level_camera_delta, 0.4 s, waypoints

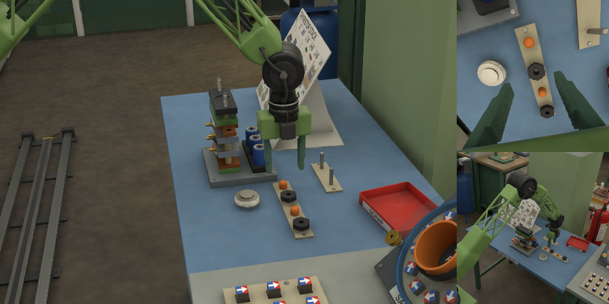R 92 705 1261, 1 100 0, 99 -1 15, 62. Base. Camera 793, -2 46 89, 100 5 0

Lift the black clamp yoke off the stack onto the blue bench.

R444377569500500500500 B500500500
